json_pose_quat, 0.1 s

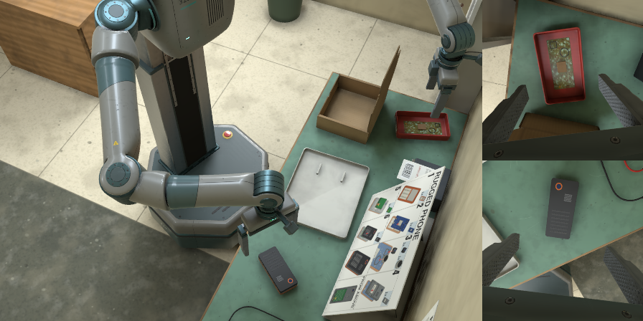R 670 -262 154, 0 0 -100, -24 -97 0, 128. L 679 445 150, 0 0 -100, 68 -73 0, 106. Camera 1106 -685 1428, -44 35 -83, 67 74 -4
{"right": {"position": [0.670, -0.262, 0.154], "rotation": [0.000, 0.992, -0.123, 0.000], "gripper": 0.128}, "left": {"position": [0.679, 0.445, 0.150], "rotation": [0.000, -0.930, -0.368, 0.000], "gripper": 0.106}}

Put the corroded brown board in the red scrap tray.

{"right": {"position": [0.670, -0.261, 0.154]}, "left": {"position": [0.679, 0.446, 0.165], "rotation": [-0.002, -0.930, -0.368, 0.005], "gripper": 0.128}}
